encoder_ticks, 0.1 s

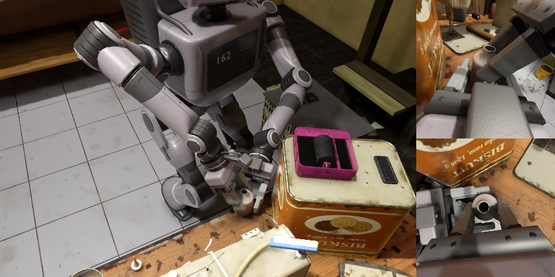R joints -27 140 8 111 -49 22 -3, 496 -309 822, 48 23 -85, 43 -90 -1, 46. L joints 65 -17 -82 57 -161 11 -137, 498 -307 802, 42 -89 -15, -90 -43 0, 63. Torso joints 184. Camera 816 -703 1530, -53 47 -71, 67 75 -1
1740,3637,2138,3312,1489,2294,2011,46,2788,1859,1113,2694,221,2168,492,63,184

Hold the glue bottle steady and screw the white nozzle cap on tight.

1740,3637,2138,3312,1489,2294,2011,39,2788,1859,1113,2694,221,2168,492,55,184
